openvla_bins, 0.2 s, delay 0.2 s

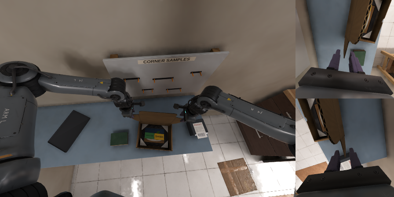R 225 124 681, -9 45 89, 8 -89 45, 31. L -104 101 693, 9 46 88, -8 89 -45, 30. Base. Head 15 63. Camera 915, 0 -45 -89

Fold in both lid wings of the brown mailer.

128 129 129 128 128 128 83 128 128 129 128 128 128 81 128 128 128 128 128
